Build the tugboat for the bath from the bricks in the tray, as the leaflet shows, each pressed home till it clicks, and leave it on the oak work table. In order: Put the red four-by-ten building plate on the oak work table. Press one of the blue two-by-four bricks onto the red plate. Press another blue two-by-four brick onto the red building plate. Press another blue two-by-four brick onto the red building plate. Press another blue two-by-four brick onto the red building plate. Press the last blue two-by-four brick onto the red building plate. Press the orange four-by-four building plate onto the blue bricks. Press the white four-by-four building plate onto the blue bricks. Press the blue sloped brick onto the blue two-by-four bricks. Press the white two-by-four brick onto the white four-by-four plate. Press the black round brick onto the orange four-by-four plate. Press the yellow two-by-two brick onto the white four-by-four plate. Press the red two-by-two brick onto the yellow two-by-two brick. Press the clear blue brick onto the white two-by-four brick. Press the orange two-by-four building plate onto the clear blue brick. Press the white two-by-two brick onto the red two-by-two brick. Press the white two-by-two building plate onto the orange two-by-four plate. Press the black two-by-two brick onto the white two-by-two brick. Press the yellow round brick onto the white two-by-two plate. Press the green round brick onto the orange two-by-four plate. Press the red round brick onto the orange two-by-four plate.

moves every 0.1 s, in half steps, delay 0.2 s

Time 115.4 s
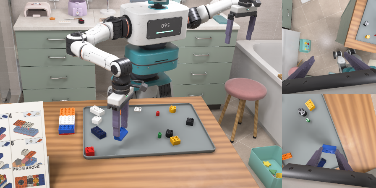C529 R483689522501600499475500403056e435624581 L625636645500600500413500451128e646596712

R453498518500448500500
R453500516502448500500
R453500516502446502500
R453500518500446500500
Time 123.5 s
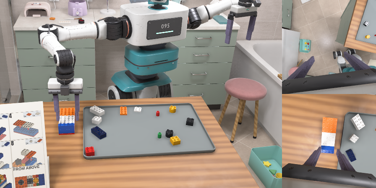C529 R436690548500600497600500496065e401628616 L624636645500600500413500451128e646595712

R558510585502550498500
R558514585504550498500
R556512581504548498500
R554512577504546498500
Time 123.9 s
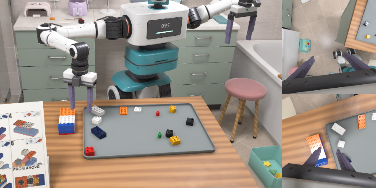C529 R449692567499600498591500459065e398629622 L624636645500600500413500451128e647595712

R545514566502538498500
R535518550502530498500
R522520531
R511518513502504500500
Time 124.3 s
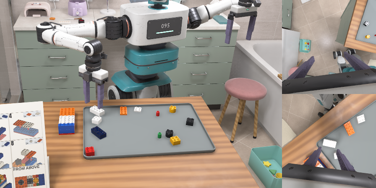C529 R457695579500600499578500437065e397629625 L625636645500600500413500451128e647595712

R504512504
R500504502
hold
hold
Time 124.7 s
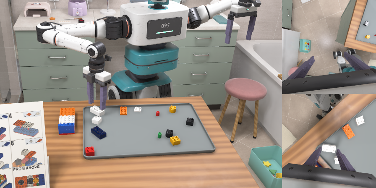C529 R458697581500600500577500436065e397629625 L625636645500600500413500451128e647595712

hold
R500510500
R500520502e500506502
R500520502
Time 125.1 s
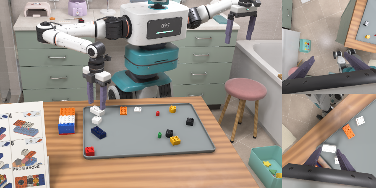C529 R458699581500600500577500436065e397629625 L625636645500600500413500451128e647595712

R500514500
hold
hold
R500500500500500500460
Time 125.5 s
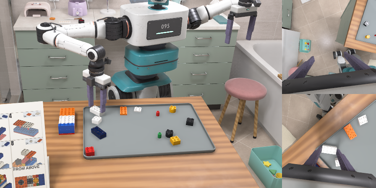C529 R458701581500600500577500436065e397629625 L625636645500600500413500451128e647596712

R500500500500500500460
R500500500500500500460
hold
R500500500500500500460
R500500500500500500490
R500500500500500498490
R500500500500500498490
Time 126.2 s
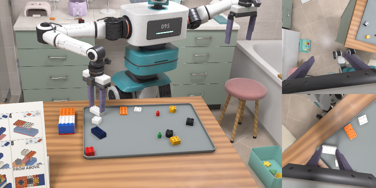C529 R458701581500600500577500436056e397629625 L625636645500600500413500451128e647596712

hold
hold
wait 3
R500472500
R500448500500504500500
